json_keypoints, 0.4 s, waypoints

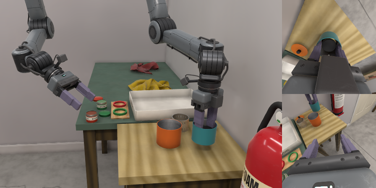R 356 7 156, 39 74 -54, 88 -47 0, 74. L 458 399 98, 0 0 -100, 50 -87 0, 49. Base. Camera 1159 114 464, -94 10 -34, 10 99 1
{"right": {"points": [309.2, -82.4, 221.6, 314.9, 28.6, 156.3, 397.7, -15.5, 156.1]}, "left": {"points": [457.5, 398.5, 218.3, 475.1, 368.6, 98.3, 440.4, 428.4, 98.2]}, "base": [0.0, 0.0, 0.000]}

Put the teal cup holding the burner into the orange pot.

{"right": {"points": [309.3, -82.4, 221.6, 315.0, 28.6, 156.4, 397.8, -15.5, 156.2]}, "left": {"points": [433.0, 361.1, 266.7, 451.0, 329.9, 146.7, 414.9, 392.1, 146.7]}, "base": [0.0, -0.1, 0.000]}
